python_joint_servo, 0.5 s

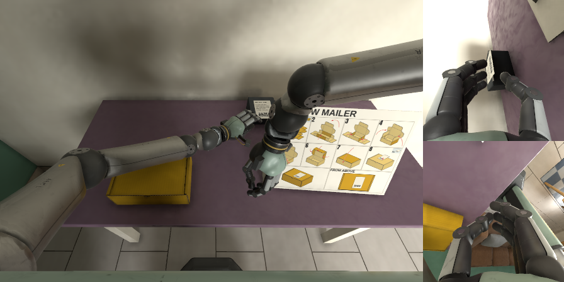R joints 116 37 -123 127 -56 23 -43, 358 -123 153, -27 17 -95, -74 -67 9, 0, tips 0 -8 145, 23 3 146, 0 6 147, -23 3 146. L joints 55 17 -90 75 8 -6 62, 667 -169 88, 57 -79 -24, -14 19 -97, 24, tips 0 22 145, 23 -20 147, 0 -20 146, -23 -19 147. Torso joints 717. Base. Head 0 52. Camera 130 -1 657, 61 0 -79, 0 -100 0
right.servo_j([2.025, 0.643, -2.139, 2.218, -0.973, 0.398, -0.754])
right.gripper.move(0.000)
right.move_thumb(0.000, -0.008, 0.145)
right.move_index(0.023, 0.003, 0.146)
right.move_middle(0.000, 0.006, 0.147)
right.move_ring(-0.023, 0.003, 0.146)
left.servo_j([0.968, 0.290, -1.579, 1.313, 0.140, -0.103, 1.078])
left.gripper.move(0.024)
left.move_thumb(0.000, 0.022, 0.145)
left.move_index(0.023, -0.020, 0.147)
left.move_middle(0.000, -0.020, 0.146)
left.move_ring(-0.023, -0.019, 0.147)
torso.move(0.717)
base.move(0.000, 0.000, 0.000)
head.move(0.000, 0.909)

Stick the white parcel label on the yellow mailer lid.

right.servo_j([2.024, 0.642, -2.139, 2.218, -0.972, 0.397, -0.754])
right.move_thumb(0.000, -0.006, 0.144)
right.move_middle(0.000, 0.003, 0.146)
right.move_ring(-0.023, 0.002, 0.146)
left.servo_j([0.973, 0.127, -1.582, 1.075, 0.151, -0.045, 1.094])
